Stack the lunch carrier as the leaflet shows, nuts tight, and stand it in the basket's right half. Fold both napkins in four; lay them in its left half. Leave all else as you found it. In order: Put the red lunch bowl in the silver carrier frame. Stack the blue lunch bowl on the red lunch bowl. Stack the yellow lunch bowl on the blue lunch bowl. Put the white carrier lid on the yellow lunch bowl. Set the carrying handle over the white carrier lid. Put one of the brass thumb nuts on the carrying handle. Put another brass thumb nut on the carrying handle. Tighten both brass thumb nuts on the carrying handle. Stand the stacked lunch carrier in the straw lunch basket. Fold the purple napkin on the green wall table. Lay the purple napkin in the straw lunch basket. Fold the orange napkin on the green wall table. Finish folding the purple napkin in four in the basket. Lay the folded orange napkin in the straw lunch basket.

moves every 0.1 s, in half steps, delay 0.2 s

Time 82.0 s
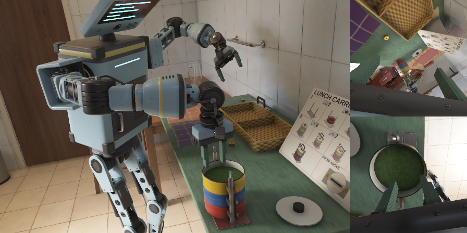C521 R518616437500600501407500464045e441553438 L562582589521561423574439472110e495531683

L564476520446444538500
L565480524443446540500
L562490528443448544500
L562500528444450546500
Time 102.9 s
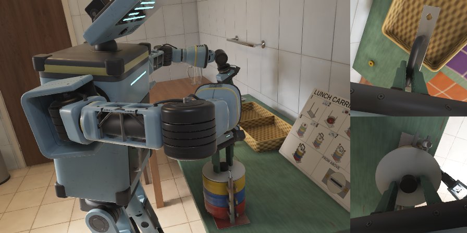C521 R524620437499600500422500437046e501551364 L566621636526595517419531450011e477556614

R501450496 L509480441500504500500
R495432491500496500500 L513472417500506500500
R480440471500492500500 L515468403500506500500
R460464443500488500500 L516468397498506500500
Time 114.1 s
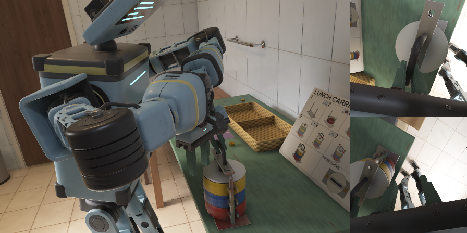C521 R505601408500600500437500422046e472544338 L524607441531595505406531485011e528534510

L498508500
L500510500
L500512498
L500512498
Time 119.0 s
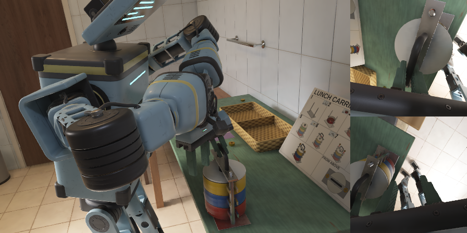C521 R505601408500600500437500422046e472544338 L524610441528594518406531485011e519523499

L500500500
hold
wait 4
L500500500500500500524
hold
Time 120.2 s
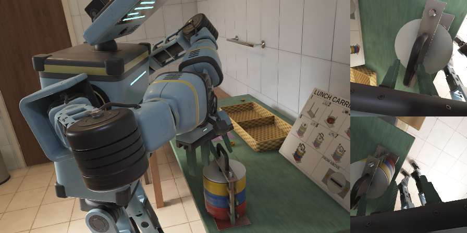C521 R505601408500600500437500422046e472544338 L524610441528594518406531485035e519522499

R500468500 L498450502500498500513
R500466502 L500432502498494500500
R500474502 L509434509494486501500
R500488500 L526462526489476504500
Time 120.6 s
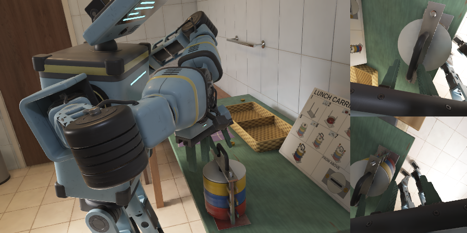C521 R505596408500600500437500422046e471542338 L524602441528594518406531484035e518518502

L542490541485470504500
L549504548485468504500e521498562
R500498500 L549510548483468503500
L548518546484468500500
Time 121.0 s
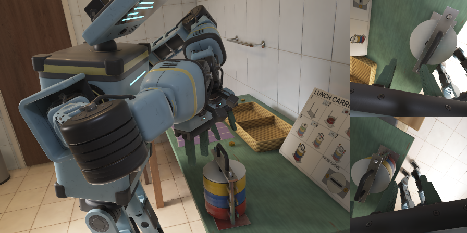C521 R505593408500600500437500422046e471541338 L531595447523596514411527464048e521516513

L548526544484468496500
L548528542485468494500
L548532544485470494500
L548534544485470494500e509510544
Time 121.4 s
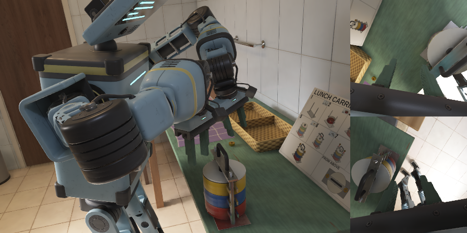C521 R505593408500600500437500422046e471541338 L541600457522597508423522440048e525518526

L548534544485468494500
L548532542485468494500
R500500500 L546534542485468494500
L548534544485468494500
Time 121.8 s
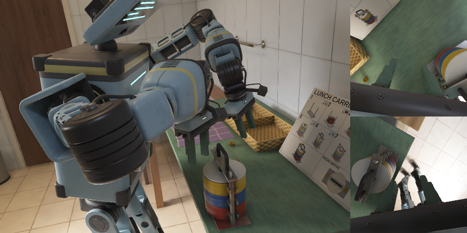C521 R505593408500600500437500422046e471541338 L552607467525597503441517421048e527521535

L548534544485470494500
L548532542483470493500
L544532541484470496500e507536544
L543530539486472496500e508542542
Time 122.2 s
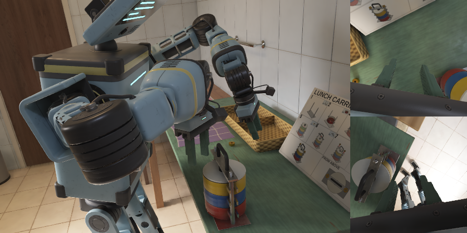C521 R505593408500600500437500422046e471541338 L562615476529596498463510408048e529527544

L536526532488476496500
L525516522490484497500
L514508512494490497500
L505504505
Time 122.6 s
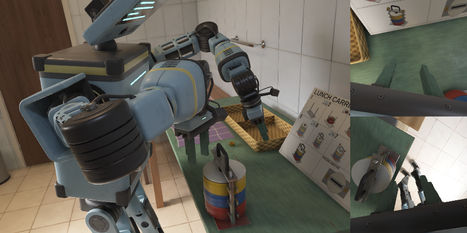C521 R505593408500600500437500422046e471541338 L570621484533594495482501402048e530533552

hold
hold
hold
B500502501
B500506503
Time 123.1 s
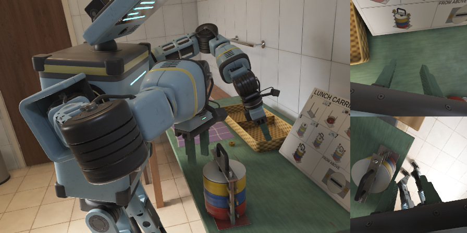C521 R505593408500600500437500422046e471541338 L572622485534594495485500401048e530534552

B501509504
B501512506
B501515507
B501518509
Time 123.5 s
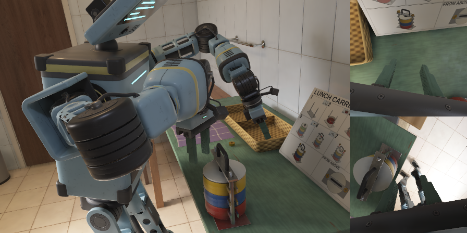C521 R507593412500600500438500422046e474541342 L572622490534594495486500401048e530534557

B501521510
B501524511
B502526512
B502529513
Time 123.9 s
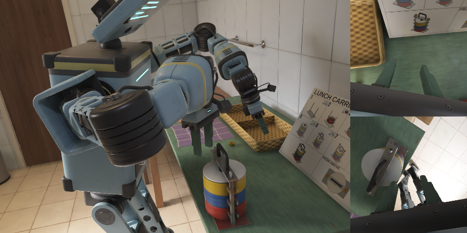C521 R510593423500600500440500420046e479541352 L573622503534594496489500401048e529534568

B502531515
B502532516
B502534516
B502536516
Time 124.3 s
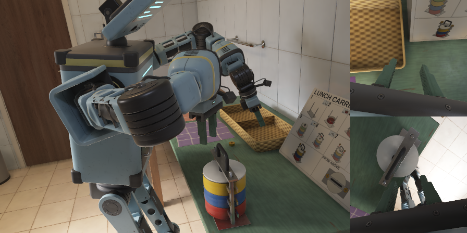C521 R515593439500600500444500417046e488541367 L575622522534594498493500400048e527534585

B502537517
B502537518
B502538519
B502539519
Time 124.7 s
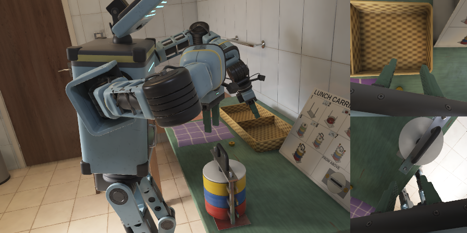C521 R520593459500600500448500414046e496541386 L575622545534594499499500400048e525534606

B502539518
B502539518
B502538518
B502537518
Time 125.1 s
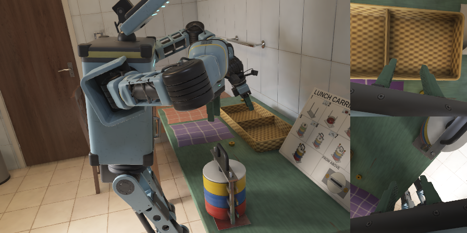C521 R524593481500600500453500412046e505541406 L574622570534594501504500400048e520534627

B502536517
B502536517
B502534516
B501532515
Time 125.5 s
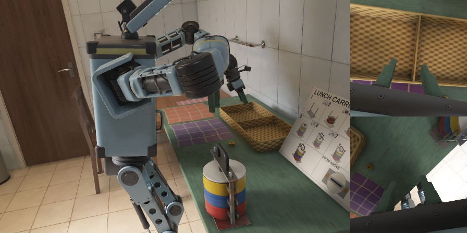C521 R527593501500600500458500409046e511541425 L572622592534594503510500400048e515534647

B501530514
B502528514
B502525512
B501522511
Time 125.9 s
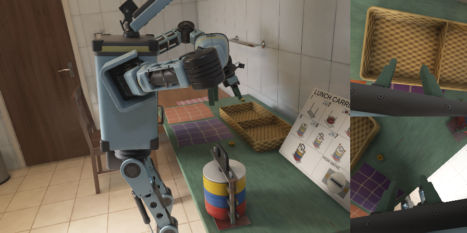C521 R528593518500600500462500407046e516541442 L569622611534594505514500401048e510534663

B501520510
B501518508
B501515506
B501511505
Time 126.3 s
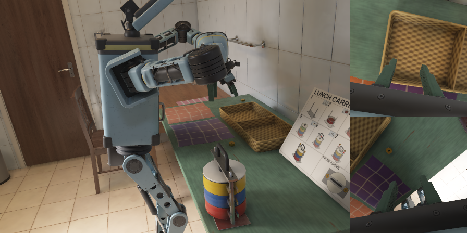C521 R529593529500600500465500406046e519541453 L567622624534594506517500401048e506534674

B501508504
B500505503
hold
hold
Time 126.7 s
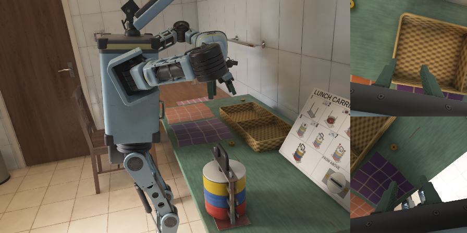C521 R529593534500600500466500406046e520541458 L566622630534594506518500402048e504534679

hold
hold
hold
hold
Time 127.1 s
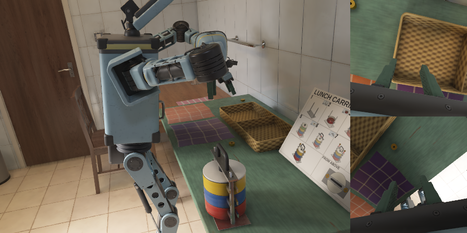C521 R529593534500600500466500406046e520541458 L566622629534594506518500402048e504534679

hold
hold
L508506515
L517512533
L528518553e492530527
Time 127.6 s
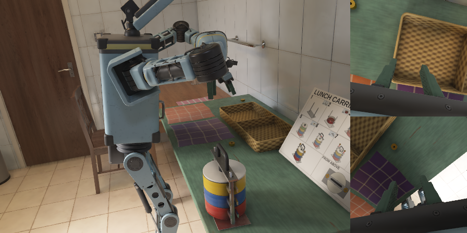C521 R529593534500600500466500406046e520541458 L566622630534594506518500402048e504534679

L536524568e489544535
L540528579
L544526584
L544528582
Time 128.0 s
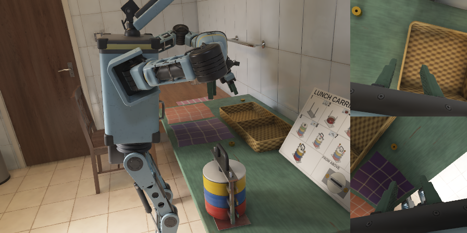C521 R529593534500600500466500406046e520541458 L572627643533594506519500402048e502542686

L542530581
L544528584e499530504
L544528584e504532499
L544526582e507538495
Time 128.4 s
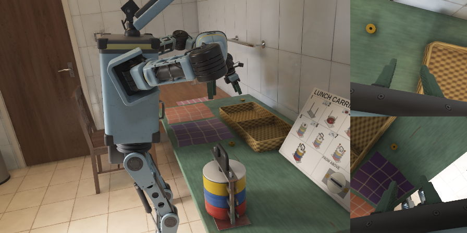C521 R529593534500600500466500406046e520541458 L582633661533594506519500402048e501549688

L542530579e510544489
L543522573500502498500e513542482
L536522566
L525516548
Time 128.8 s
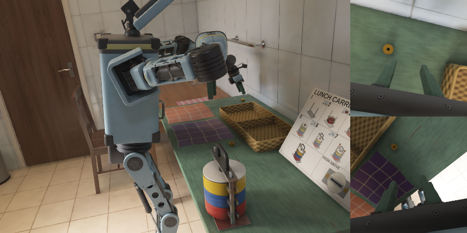C521 R529593534500600500466500406046e520541458 L591640679533594506518500402048e503559686

L516510531
L508502513
L501502504
hold
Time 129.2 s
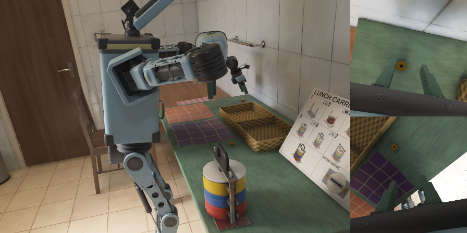C521 R529593534500600500466500406046e520541458 L596643688533594505518499402048e505564682

hold
L490516502
L479534505502500498500
L479542507
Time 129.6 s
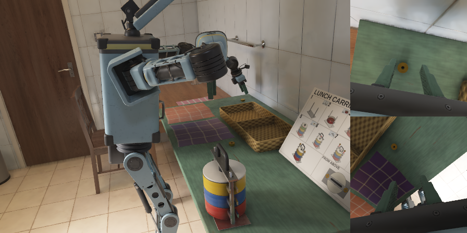C521 R529593534500600500466500406046e520541458 L595644689534594506518500402048e505565683

L485538504
L491536503
L498532500
L502518500
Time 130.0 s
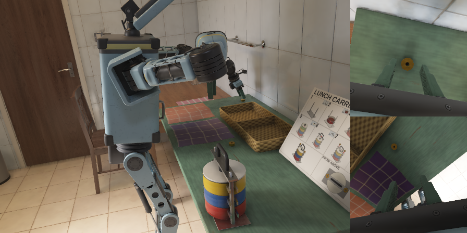C521 R529593534500600500466500406046e520541458 L591653690534594507518501402048e503568685

hold
hold
hold
L504504501500500502500
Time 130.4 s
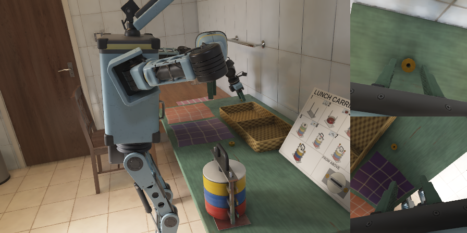C521 R529593534500600500466500406046e520541458 L592655690534594507518500402048e503570683

L508506503500500502460
L506506501500500500460
L502502500500500500460
hold
